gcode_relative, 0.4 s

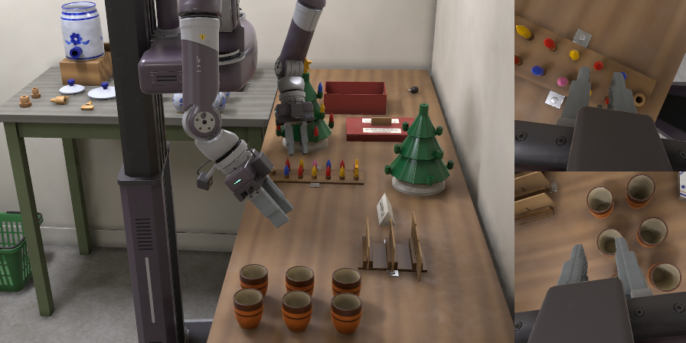R 189 -550 183, 62 -14 -77, -21 -98 0, 34. L 252 -10 73, 7 -55 -83, -99 -13 1, 24. Base. Camera 152 -1692 805, 0 91 -42, 100 -1 -3

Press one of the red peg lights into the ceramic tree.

T2 G91 G1 X2.7 Y-10.4 Z-24.2
